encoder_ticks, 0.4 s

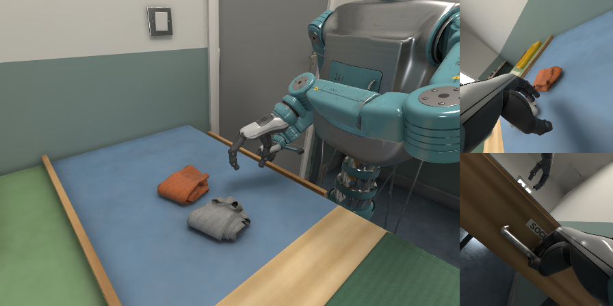R joints -27 13 -11 104 -44 7 46, 342 -158 683, 53 21 -82, 77 29 57, 0, tips 16 42 122, 22 52 124, 4 50 124. L joints 78 32 -92 119 23 -86 88, 495 81 881, 15 1 -99, -99 4 -15, 57, tips 15 -11 125, 21 -83 125, 4 -83 125. Torso joints 279. Base. Camera 742 604 1216, -31 -83 -47, -94 34 2
1745,2198,1919,3229,1550,2130,2576,0,16,42,122,22,52,124,4,50,124,2937,2412,1000,3407,2307,1072,3053,57,15,-11,125,21,-83,125,4,-83,125,279,0,0,2048

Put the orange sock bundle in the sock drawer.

1602,2147,2028,3262,1530,2274,2551,0,20,70,107,19,31,113,5,42,119,2937,2230,1024,3154,2283,1005,3121,58,15,-10,125,21,-83,125,4,-83,125,280,0,0,2048
